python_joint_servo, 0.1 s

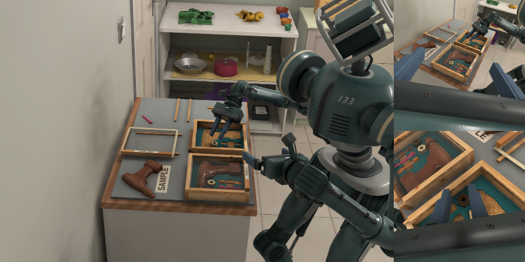R joints -44 19 52 134 -95 69 -47, 281 -373 87, 72 37 -59, 46 -89 1, 28. L joints 49 40 -26 101 123 -79 126, 433 97 319, -14 -96 -25, -98 17 -10, 110. Torso joints 372. Base. Camera 1155 932 1032, -44 -74 -51, -87 50 3
right.servo_j([-0.763, 0.338, 0.903, 2.347, -1.664, 1.204, -0.822])
right.gripper.move(0.028)
left.servo_j([0.861, 0.692, -0.446, 1.768, 2.150, -1.380, 2.206])
left.gripper.move(0.110)
torso.move(0.372)
base.move(0.000, 0.000, 0.000)

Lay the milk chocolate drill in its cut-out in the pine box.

right.servo_j([-0.803, 0.325, 0.992, 2.362, -1.584, 1.240, -0.843])
